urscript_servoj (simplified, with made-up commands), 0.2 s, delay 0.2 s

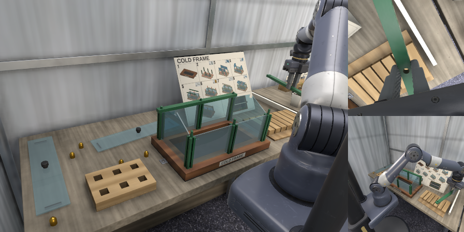R joints 51 52 52 0 76 -34, 427 -461 158, 1 -1 -100, -31 -95 0, 20. Torso joints 535. Base. Camera -154 569 504, 74 -49 -46, -53 -85 6
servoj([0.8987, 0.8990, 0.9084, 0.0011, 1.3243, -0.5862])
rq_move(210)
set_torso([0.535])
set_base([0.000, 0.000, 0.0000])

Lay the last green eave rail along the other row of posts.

servoj([0.8199, 0.6421, 1.2711, 0.0004, 1.2272, -0.2163])
rq_move(255)
set_base([0.000, 0.000, -0.0002])
